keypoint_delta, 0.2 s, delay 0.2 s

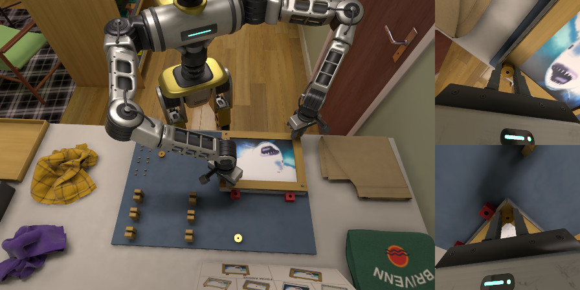R 23 851 363, 0 100 0, -79 0 62, 25. L 317 852 563, 0 100 0, -90 0 -43, 26. Base. Camera 1726, 0 86 52, 100 0 0

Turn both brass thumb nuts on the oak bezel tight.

R500499502471500489526500511 L500499500503500530497500470 B500500500
